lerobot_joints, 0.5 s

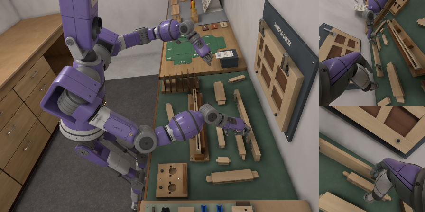R joints 61 7 -31 65 8 -55 31, 663 -76 60, 12 8 -99, 99 -1 12, 62, tips 15 8 124, 23 85 125, 6 85 125, -10 40 67. L joints 74 61 -45 93 85 -62 -56, 566 306 234, 37 19 -91, -36 93 5, 19, tips 15 -23 125, 15 -71 125, 6 -44 74, -10 -40 66. Torso joints 469. Base. Camera 502 -754 908, -18 72 -67, 98 8 -19
{"right_j1.pos": 60.7, "right_j2.pos": 7.0, "right_j3.pos": -31.5, "right_j4.pos": 64.5, "right_j5.pos": 7.9, "right_j6.pos": -55.4, "right_j7.pos": 30.8, "right_grip.pos": 64, "right_thumb_x.pos": 15.2, "right_thumb_y.pos": 8.5, "right_thumb_z.pos": 124.3, "right_index_x.pos": 23.3, "right_index_y.pos": 85.0, "right_index_z.pos": 125.2, "right_middle_x.pos": 6.5, "right_middle_y.pos": 85.3, "right_middle_z.pos": 125.1, "right_ring_x.pos": -10.3, "right_ring_y.pos": 40.3, "right_ring_z.pos": 66.5, "left_j1.pos": 74.4, "left_j2.pos": 61.5, "left_j3.pos": -45.4, "left_j4.pos": 92.9, "left_j5.pos": 84.9, "left_j6.pos": -62.1, "left_j7.pos": -56.1, "left_grip.pos": 20, "left_thumb_x.pos": 14.9, "left_thumb_y.pos": -23.2, "left_thumb_z.pos": 124.7, "left_index_x.pos": 15.3, "left_index_y.pos": -70.5, "left_index_z.pos": 125.2, "left_middle_x.pos": 6.4, "left_middle_y.pos": -43.8, "left_middle_z.pos": 74.5, "left_ring_x.pos": -9.9, "left_ring_y.pos": -40.4, "left_ring_z.pos": 66.1, "t1.pos": 469.2, "forward.pos": 0.0, "left.pos": 0.0, "turn_left.pos": 0.0}

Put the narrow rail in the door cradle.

{"right_j1.pos": 60.0, "right_j2.pos": 6.1, "right_j3.pos": -31.8, "right_j4.pos": 61.1, "right_j5.pos": 6.2, "right_j6.pos": -51.9, "right_j7.pos": 31.4, "right_grip.pos": 64, "right_thumb_x.pos": 15.2, "right_thumb_y.pos": 8.5, "right_thumb_z.pos": 124.3, "right_index_x.pos": 23.3, "right_index_y.pos": 85.2, "right_index_z.pos": 125.2, "right_middle_x.pos": 6.4, "right_middle_y.pos": 85.5, "right_middle_z.pos": 125.1, "right_ring_x.pos": -10.3, "right_ring_y.pos": 41.0, "right_ring_z.pos": 66.9, "left_j1.pos": 74.4, "left_j2.pos": 61.4, "left_j3.pos": -45.5, "left_j4.pos": 92.9, "left_j5.pos": 84.9, "left_j6.pos": -62.1, "left_j7.pos": -56.1, "left_grip.pos": 20, "left_thumb_x.pos": 14.9, "left_thumb_y.pos": -23.3, "left_thumb_z.pos": 124.7, "left_index_x.pos": 15.2, "left_index_y.pos": -70.8, "left_index_z.pos": 125.6, "left_middle_x.pos": 6.3, "left_middle_y.pos": -43.9, "left_middle_z.pos": 74.7, "left_ring_x.pos": -9.8, "left_ring_y.pos": -40.4, "left_ring_z.pos": 66.2, "t1.pos": 469.2, "forward.pos": 0.0, "left.pos": 0.0, "turn_left.pos": 0.0}
